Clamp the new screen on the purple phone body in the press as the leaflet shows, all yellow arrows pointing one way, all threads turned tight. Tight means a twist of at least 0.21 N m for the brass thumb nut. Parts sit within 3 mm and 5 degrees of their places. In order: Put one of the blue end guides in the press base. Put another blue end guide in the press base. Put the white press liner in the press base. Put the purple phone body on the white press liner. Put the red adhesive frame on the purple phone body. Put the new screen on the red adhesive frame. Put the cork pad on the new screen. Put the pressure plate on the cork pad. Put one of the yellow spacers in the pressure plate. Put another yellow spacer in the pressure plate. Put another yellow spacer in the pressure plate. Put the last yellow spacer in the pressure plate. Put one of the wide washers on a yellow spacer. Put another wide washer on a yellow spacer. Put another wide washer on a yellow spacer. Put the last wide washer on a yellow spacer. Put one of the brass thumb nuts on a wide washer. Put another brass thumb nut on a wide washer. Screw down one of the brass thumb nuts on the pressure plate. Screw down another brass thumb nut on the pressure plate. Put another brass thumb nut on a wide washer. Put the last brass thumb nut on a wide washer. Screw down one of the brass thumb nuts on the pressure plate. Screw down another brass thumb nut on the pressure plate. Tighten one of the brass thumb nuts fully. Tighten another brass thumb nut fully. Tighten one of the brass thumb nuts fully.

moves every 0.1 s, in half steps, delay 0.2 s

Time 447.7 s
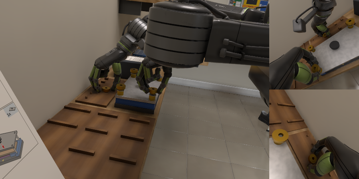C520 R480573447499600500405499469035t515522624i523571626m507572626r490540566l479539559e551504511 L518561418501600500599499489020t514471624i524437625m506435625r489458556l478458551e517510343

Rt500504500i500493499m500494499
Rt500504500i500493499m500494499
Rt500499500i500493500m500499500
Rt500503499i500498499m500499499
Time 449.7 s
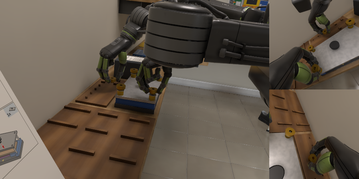C520 R486563449499600501418500442020t515528624i524563625m506563625r490542556l478542551e556501516 L518561418501600500599499489020t514471625i524437625m506435625r489458556l478458551e517510343

R558486520499416499500
R561486520499410499500 Lt502489497m500507497r500499499
R565486522499404499500
R570486523499400499500e490516493
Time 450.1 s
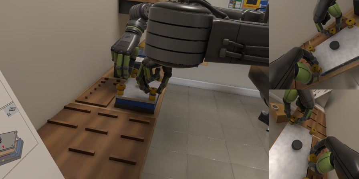C520 R498561454500600500465500406020t515528624i524563625m506563625r490542556l478542551e562508523 L518561418501600500599499489020t514471625i524437625m506435625r489458556l478458551e517510343

R571486522499398499500e483506486
R571484522499398499500e479502482
R571486522500398497500e481498479
R565486522501404499500e478496479
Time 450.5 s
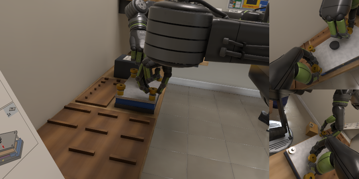C520 R512558458499600499537500407020t515528624i524563625m506563625r490542556l478542551e561512523 L518561418501600500599499489020t515471625i524437625m506435625r490457556l478458551e517510343

R553494518501422499500e484500485
R540500511501444499500e489502489
R523502505501470499500e494502492
Re496500496
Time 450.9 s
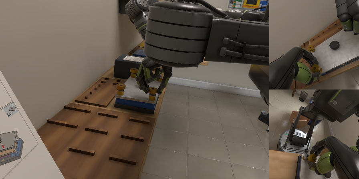C520 R525557463500600500585500447020t515528624i524563625m506563625r490542556l478542551e558511520 L518561418501600500599499489020t515471624i524437625m506435625r490457556l478458551e517510343

R503498500
hold
hold
hold
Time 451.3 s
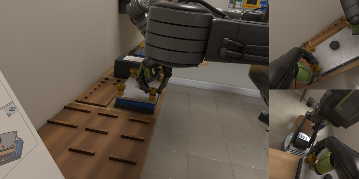C520 R527557463500600500589500455020t515528624i524563625m506563625r490542556l478542551e557511519 L518561418501600500599499489020t515471624i524437625m506435625r490457556l478458551e517510343

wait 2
R501500499
R503504497499500499500
R503508497
R503508497
R503508500
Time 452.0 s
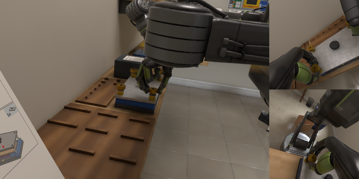C520 R527558463501600500589499455020t515528624i524563625m506563625r490542556l478542551e557512519 L518561418501600500599499489020t515471624i524437625m506435625r490457556l478458551e517510343

R501498499
R501496499
hold
hold
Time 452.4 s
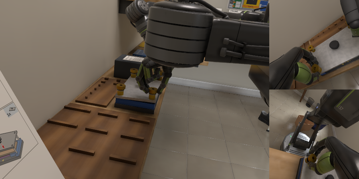C520 R527559463501600500589499455020t515528624i524563625m506563625r490542556l478542551e557513519 L518561418501600500599499489020t515471624i524437625m506435625r490457556l478458551e517510343

hold
hold
hold
hold
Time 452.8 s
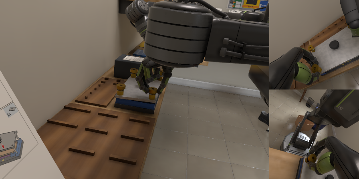C520 R527559463501600499589499455020t515528624i524563625m506563625r490542556l478542551e557513519 L518561418501600500599499489020t515471624i524437625m506435625r490457556l478458551e517510343

hold
R503498500501500499500
R501498501504500499500
R500500500
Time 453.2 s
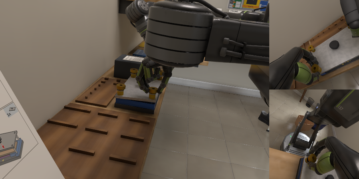C520 R527559463501600500589499455020t515528624i524563625m506563625r490542556l478542551e557513519 L518560418501600500599499489020t515471624i524437625m506435625r490457556l478458551e517510343

hold
R503502497
R503502500 Lt500488497
R501498499 L501498499
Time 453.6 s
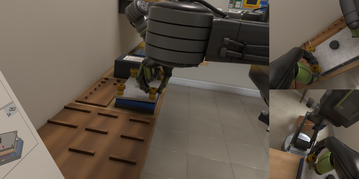C520 R527559463502600501589499455020t515528624i524563625m506563625r490542556l478542551e557513519 L518560418501600500599499489020t515471624i524437625m506435625r490457556l478458551e517510343

R501500499
hold
hold
hold
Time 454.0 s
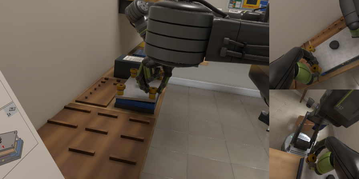C520 R527559463502600501589499455020t515528624i524563625m506563625r490542556l478542551e557513518 L518560418501600500599499489020t515471624i524437625m506435625r490457556l478458551e517510343

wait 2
R501500501497500500500
R501498501493500502500
R503498500
R506500500
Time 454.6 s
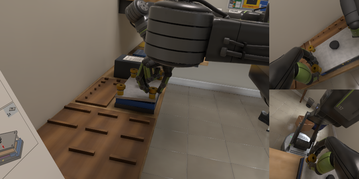C520 R527559463502600500589498455020t515528624i524563625m506563625r490542556l478542551e557513519 L518560417501600500599499489020t515471624i524437625m506435625r490457556l478458551e517510343

R503502500
R499502499
hold
R501500499 L501498499
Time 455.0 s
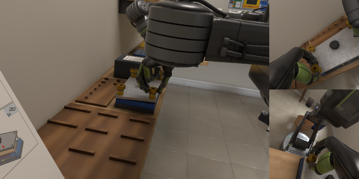C520 R527559463501600498589498455020t515528624i524563625m506563625r490542556l478542551e558513520 L518560417501600500599499489020t515471624i524437625m506435625r490457556l478458551e517510343

hold
hold
hold
hold
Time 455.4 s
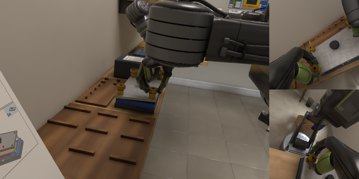C520 R527559463501600498589498455020t515528624i524563625m506563625r490542556l478542551e558513519 L518560417501600500599499489020t514471624i524437625m506435625r490457556l478458551e517510343

hold
R501500499499500501500
R503498500
R503498500499500501500
R500500500499500501500
hold
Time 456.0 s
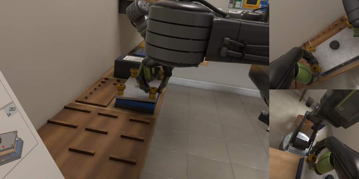C520 R527559463501600497589498455020t515528624i524563625m506563625r490542556l478542551e558513520 L518560417501600500599499489020t514471624i524437625m506435625r490457556l478458551e517510343

R503502497
R504500496
R504498499
R501498499m500497499r499501500
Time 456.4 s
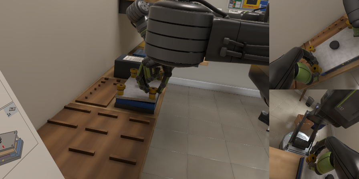C520 R527559463500600497589499455020t516527624i524563625m506562625r490542556l478542551e558514520 L518560417501600500599499489020t514471624i524437625m506435625r490457556l478458551e517510343

hold
hold
hold
hold
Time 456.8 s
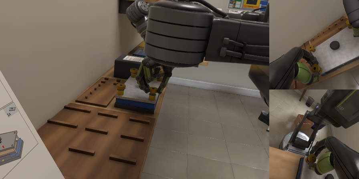C520 R527559463500600497589499455020t516527624i524563625m506562625r490543556l478542551e558514520 L518560417501600500599499489020t514471624i524437625m506435625r490457556l478458551e517510343

hold
hold
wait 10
R503500497504506501500t500514496i498493498m500496498 L500498497500504500500t500486496i498507498
R503500494508518500500t501515496i498492498m500495498 L499496496500514500500t500485496i498508498
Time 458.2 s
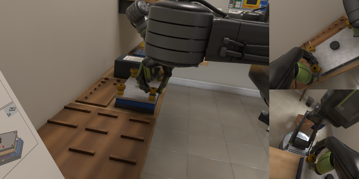C520 R527559463500600497589498455020t516527624i524563625m506562625r490543556l478542551e558514520 L518560417501600500599499489020t514471624i524437625m506435625r490457556l478458551e517510343

R503500494506552500500 L500496497500542500500
R503498494503586500500t501516495 L500498497500572500500
R501498496500606500500e569498558 L500498497500590500500e528500413
R501498496500610500500i499493498 L500498497501596501500
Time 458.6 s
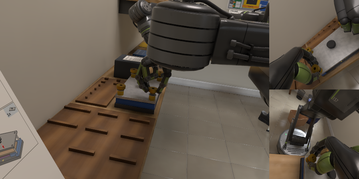C520 R527560463500600501573501432020t515527624i523562626m506562625r489543556l478542551e560514522 L518560418501600499594499467020t514471625i523438626m506436625r490457556l478458551e518510338

R500498497500608500500 L500496497503594500500
R500498497500600500500e571488541 L500496497503588500500e523492453
R500498497500594500500 L500496497503582500500
R500498497500588500500 L499496499503576500500
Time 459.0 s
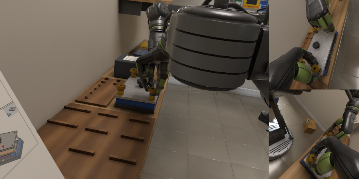C520 R526560463501600501502501400020t514527624i523562625m506562625r489543556l478542551e576513534 L518560418501600498552498415019t514471625i523438626m506436625r490457556l478458551e523510322

R500498497500584500500t503516496 L500498500503572500500
R501498499500582500500 L501498499503570500500
R501500499500580500500 L501498499503570500500
R501500499503580500500 L501498499501570499500
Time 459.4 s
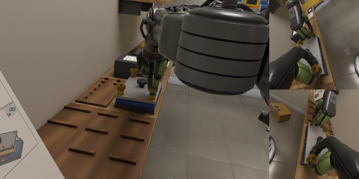C520 R526560463501600500441501419020t514527624i523562625m506562625r489543556l478542551e587510539 L518560417501600499499499400019t514471625i523438626m506436625r490457556l478458551e525510320

R501500499503586500500e470522491 L501498499500574500500
R500500500501592499500t504514496i499494498m500496498 L501498499501578501500t501487496i499506498m500506498
R500498500500570500500t502506499i500498499m500498499 L503498500503560500500t501495499i500503499m500503499
R501498499501538501500t500499500i500501500m500501500 L503496500501532499500t500501500i500499500m500499500
